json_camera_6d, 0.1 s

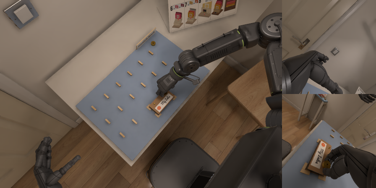R 109 -9 878, -2 32 95, -82 53 -19, 16, tips 12 24 104, 21 54 105, 5 53 105, -8 34 48, -18 34 44. L -211 147 501, 46 -83 30, 89 44 -13, 81, tips 13 10 103, 18 -89 104, 3 -89 105, -11 -90 102, -24 -88 86. Camera 868, 3 -33 -94
{"right": {"position": [0.109, -0.009, 0.878], "rotation": [0.565, 0.785, -0.254, -0.825, 0.532, -0.191], "gripper": 0.016, "thumb": [0.012, 0.024, 0.104], "index": [0.021, 0.054, 0.105], "middle": [0.005, 0.053, 0.105], "ring": [-0.008, 0.034, 0.048], "little": [-0.018, 0.034, 0.044]}, "left": {"position": [-0.211, 0.147, 0.501], "rotation": [0.021, -0.326, -0.945, 0.886, 0.444, -0.134], "gripper": 0.081, "thumb": [0.013, 0.010, 0.103], "index": [0.018, -0.089, 0.104], "middle": [0.003, -0.089, 0.105], "ring": [-0.011, -0.090, 0.102], "little": [-0.024, -0.088, 0.086]}}

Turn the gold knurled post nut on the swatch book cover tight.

{"right": {"position": [0.109, -0.008, 0.877], "rotation": [0.152, 0.933, -0.325, -0.988, 0.135, -0.073], "gripper": 0.002, "thumb": [0.015, 0.039, 0.099], "index": [0.019, 0.044, 0.102], "middle": [0.005, 0.047, 0.103], "ring": [-0.008, 0.035, 0.048], "little": [-0.018, 0.034, 0.043]}, "left": {"position": [-0.212, 0.147, 0.501], "rotation": [0.022, -0.326, -0.945, 0.886, 0.444, -0.133], "gripper": 0.081, "thumb": [0.013, 0.010, 0.103], "index": [0.018, -0.089, 0.104], "middle": [0.003, -0.089, 0.105], "ring": [-0.011, -0.090, 0.102], "little": [-0.024, -0.088, 0.086]}}
